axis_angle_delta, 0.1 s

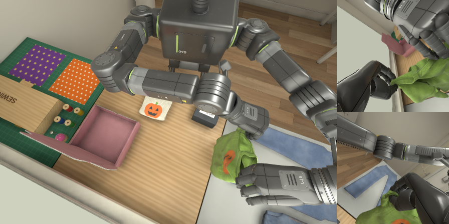R 433 207 319, 2 24 -97, 4 97 24, 0, tips 14 45 122, 22 56 126, 3 56 125, -13 48 122, -27 51 110. L 602 197 348, 26 -14 -96, 4 99 -14, 0, tips 17 -43 122, 22 -58 126, 4 -56 124, -13 -52 122, -27 -54 110. Base. Camera 613 -1 779, -36 -8 -93, -19 98 -1

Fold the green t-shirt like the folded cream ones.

right position: 0.0 2.6 0.3; rotation: 0.97 -0.26 0.01 0.3; thumb: 0.5 2.8 -1.5; index: -0.2 -2.2 -1.0; middle: 0.2 -1.1 -0.5; ring: 0.0 0.0 0.0; little: 0.0 0.0 0.0
left position: 0.1 2.7 0.4; rotation: 0.60 0.42 0.68 0.1; thumb: 0.0 -1.0 -0.4; index: -0.2 1.1 -0.4; middle: 0.0 0.3 -0.1; ring: 0.0 0.0 0.0; little: 0.0 0.0 0.0
base: 0.0 0.0 0.0
